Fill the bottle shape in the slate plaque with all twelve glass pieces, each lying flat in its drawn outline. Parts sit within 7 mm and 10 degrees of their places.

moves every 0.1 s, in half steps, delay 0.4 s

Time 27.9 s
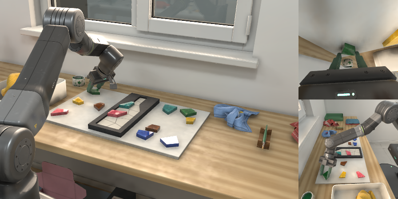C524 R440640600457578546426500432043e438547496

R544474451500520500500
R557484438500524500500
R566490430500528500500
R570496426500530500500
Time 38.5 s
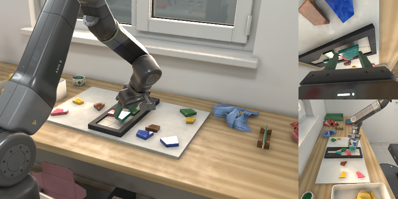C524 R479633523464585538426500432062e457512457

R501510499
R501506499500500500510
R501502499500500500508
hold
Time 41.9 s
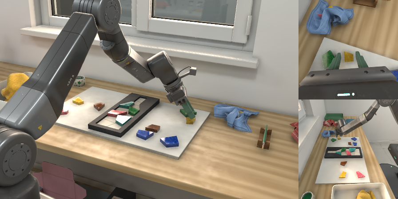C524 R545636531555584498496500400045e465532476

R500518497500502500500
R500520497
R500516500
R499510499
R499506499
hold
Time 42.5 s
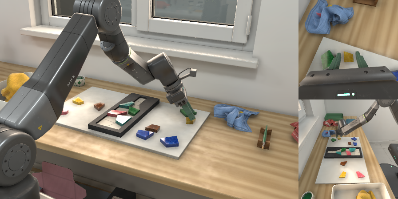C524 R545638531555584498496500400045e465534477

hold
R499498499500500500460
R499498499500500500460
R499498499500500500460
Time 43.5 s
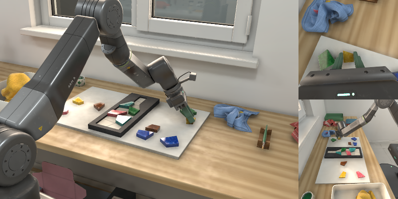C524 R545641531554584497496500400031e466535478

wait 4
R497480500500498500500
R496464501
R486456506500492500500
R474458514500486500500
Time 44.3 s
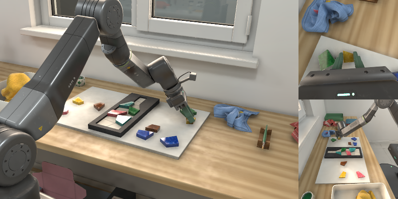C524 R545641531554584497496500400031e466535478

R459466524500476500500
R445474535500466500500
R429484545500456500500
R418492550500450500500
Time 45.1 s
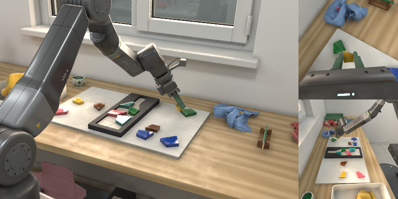C524 R533630539553584512522500402031e457526474

R413500554501446501500
R416500552501448501500
R429504545500456500500
R443508536500464500500
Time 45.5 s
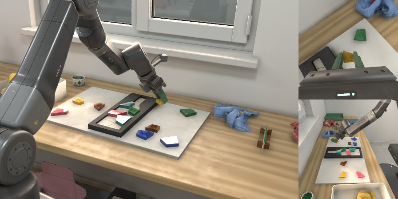C524 R515629551544584531558500419031e450522474

R462514521500476500500
R476514513500484500500
hold
R497502500
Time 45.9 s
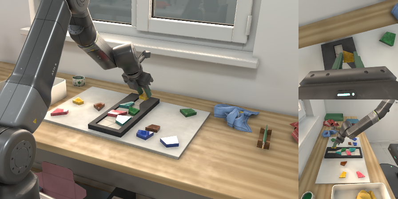C524 R498630563530584545584500445031e444522475

hold
hold
hold
hold
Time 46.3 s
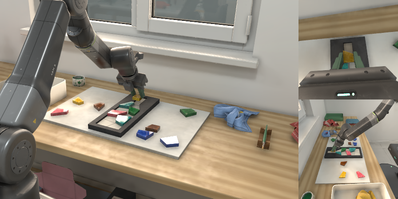C524 R492633567524584549590500456031e443523477

R501498496
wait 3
R500502500
R500506497
R500510497
R500512497
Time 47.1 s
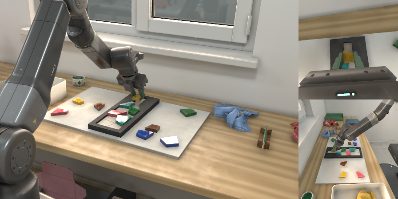C524 R492633567524584549590500456031e443523477

R499512499
R499512499500498500500
R499510499
R500506497500498500510
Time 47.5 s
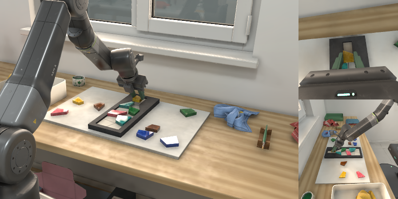C524 R493635567524584549590500456031e444524478

R499502499500500500508
hold
R499498499
hold
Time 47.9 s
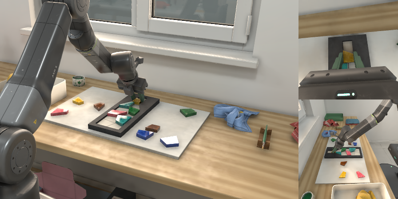C524 R492638567523584549590500457031e444525479

hold
hold
hold
R500488497
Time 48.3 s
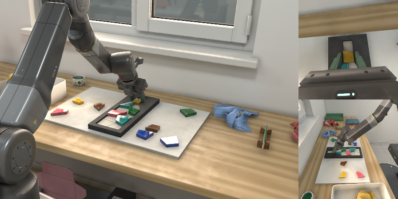C524 R492638567523584549590500457039e444526479

R501478493501504499505
R504472484501510499500
R507476476500518500500
R514480461500532500500
R519486445500546500500
R523490429501558501500
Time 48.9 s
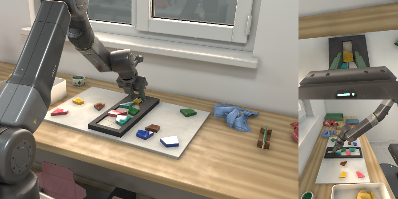C524 R493635566525584549589500455039e444524478

R528494420501566501500
R529498415500570500500
R529498415499572501500
R529500415500572503500
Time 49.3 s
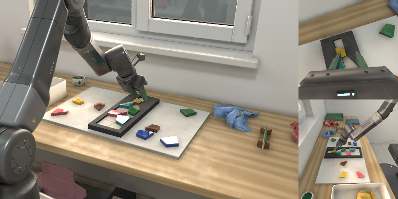C524 R496631556536584540575500433044e442520474

R529500415501572501500
R528500414500572500500
R526502415499570501500
R525508428499560501500
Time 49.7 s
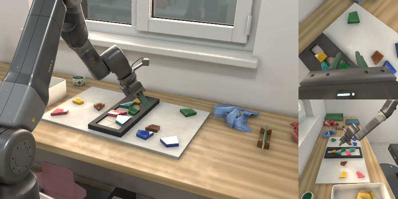C524 R501631539551584517532500405044e442517471

R520516444500548500500
R513520462500532500500
R507520476500518500500
R502512487500508500500
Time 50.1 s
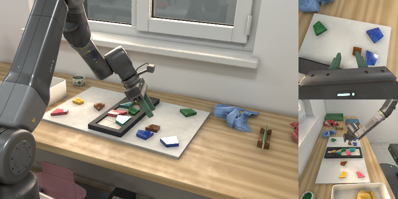C524 R507632521552585490482500402044e444517470

hold
hold
hold
hold
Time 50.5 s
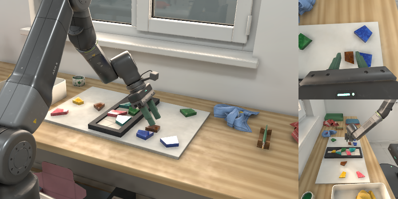C524 R509636514549585480462500408044e447519472

hold
hold
R500500500
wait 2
R499498499
hold
R499502499
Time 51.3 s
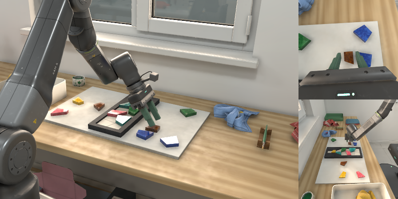C524 R509636514549585480461500408044e447520472

R500512497
R501518499
R501518499
R500512497
R500508497
hold
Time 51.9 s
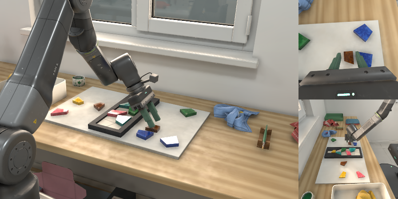C524 R509638514549585480461500408044e447520473

hold
R499500499500500500460
R499500499500500500460
R499498499500500500460
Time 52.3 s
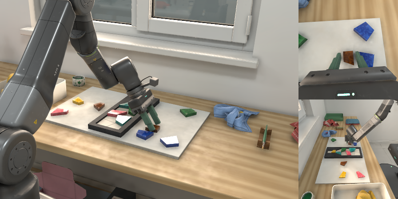C524 R510641514549585480461500408044e448522475

hold
R499498499500500500468
hold
hold
hold
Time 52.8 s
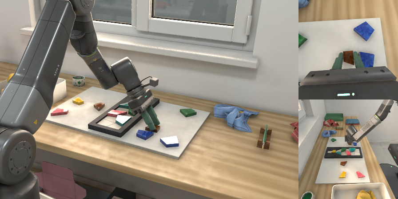C524 R509641514549585479461500408031e448522475

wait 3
R500482500
R499464504500496500500
R496456513500490500500
R493458524500482500500
R490468544500468500500
R485476562501454499500
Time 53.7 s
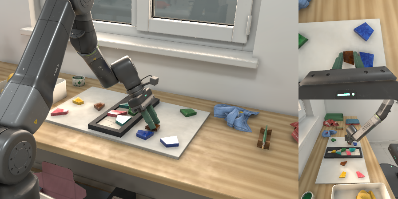C524 R509639514549585480462500408031e448522474

R481484578501442499500
R478490589500434500500
R477496596500430500500
R477498596500430500500
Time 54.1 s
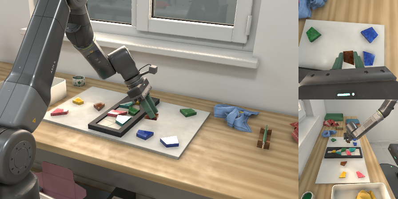C524 R508631521552585489479500402031e445518471

R477498596501430501500
R477498596501430501500
R477500596503430500500
R477500593501430499500
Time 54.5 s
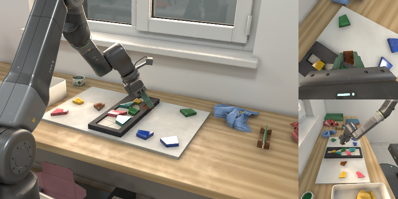C524 R504630541551585514527499404031e443518472

R479504579500440500500
R482508562500452500500
R490512541500468500500
R494512523500480500500
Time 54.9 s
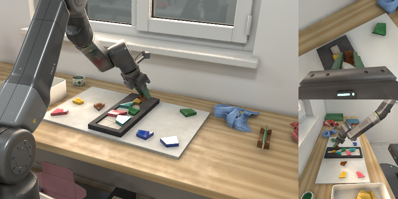C524 R499630562537585538571500430031e443522476

R497508508
R499502501
hold
hold
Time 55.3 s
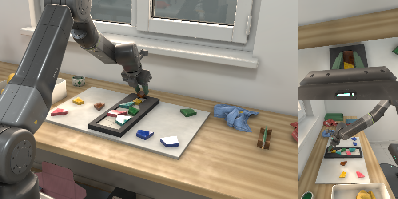C524 R496633574523585547590500456031e445528481

hold
hold
R500496497
R501496496
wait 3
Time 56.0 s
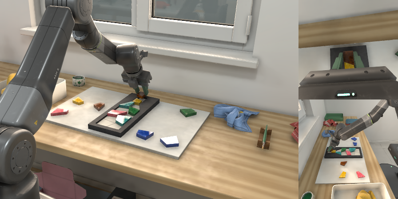C524 R496633575523585548590500456031e445529482

R499504499
R499508499500498500500
R499510499
R500510500
R500512500
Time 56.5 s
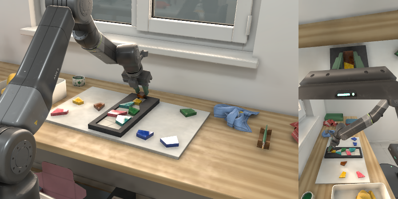C524 R497633575523585548590500456031e445529482

R499512499
R500510497
R500506497501500499510
R500502497500500500508
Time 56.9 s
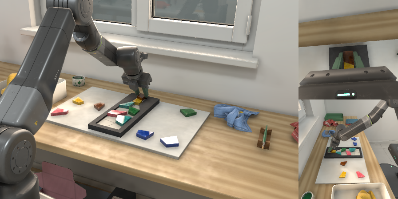C524 R496636575523585548590500457031e446530483

hold
hold
hold
hold
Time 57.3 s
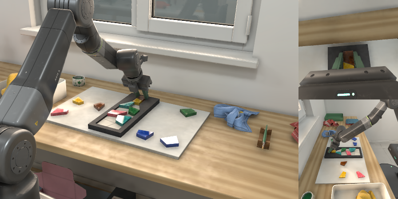C524 R496638575523585548590500457031e446531483

hold
hold
R499488499
R494478497500498500516
